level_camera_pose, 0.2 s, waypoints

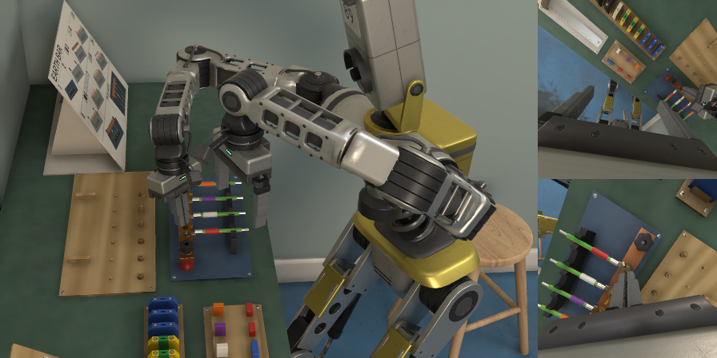R -137 1075 1347, 12 99 -10, -64 0 -76, 3. L -12 840 1108, 0 100 0, -54 0 84, 110. Base. Camera 1152, 2 58 81, 100 -4 0
R466769587512599490436500424003 L497710527500600500446500584110 B500500500

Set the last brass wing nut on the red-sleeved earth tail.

R468769588503599484401501489038
